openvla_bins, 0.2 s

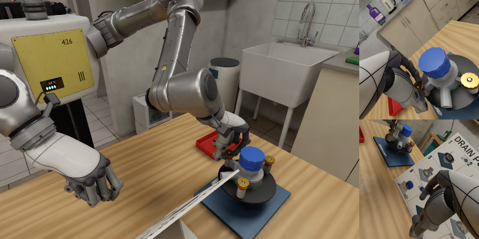R -164 149 411, 0 85 53, 97 14 -22, 23, tips 15 24 122, 17 78 124, 7 47 80, -11 44 71. L 129 94 546, 0 84 54, -85 28 -44, 8, tips 17 -34 122, 21 -68 123, 7 -47 70, -11 -45 62. Base. Camera 477, 0 -85 -53

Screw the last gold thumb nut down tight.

128 128 128 128 128 128 55 128 128 128 128 128 128 128 128 128 128 128 128 128 128 128 127 171 156 0 128 128 128 128 128 128 128 127 127 128 128 127 128 128 128
